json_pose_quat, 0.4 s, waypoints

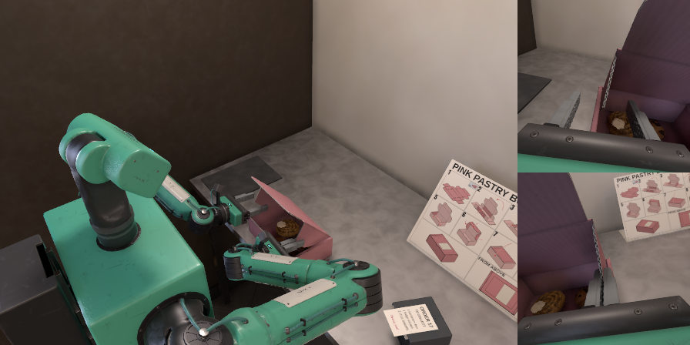R 533 86 121, 98 -5 -18, -5 -100 -2, 2. L 533 310 124, 98 0 -18, 0 -100 2, 70. Base. Camera -16 -638 1083, 41 68 -61, 83 -55 -7
{"right": {"position": [0.533, 0.086, 0.121], "rotation": [0.009, 0.767, -0.027, 0.641], "gripper": 0.002}, "left": {"position": [0.533, 0.310, 0.124], "rotation": [0.006, 0.767, 0.008, 0.642], "gripper": 0.070}, "base": [0.000, 0.000, 0.000]}

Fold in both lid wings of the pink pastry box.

{"right": {"position": [0.534, 0.086, 0.121], "rotation": [0.012, 0.767, -0.027, 0.642], "gripper": 0.000}, "left": {"position": [0.493, 0.346, 0.142], "rotation": [0.013, 0.825, -0.014, 0.565]}}
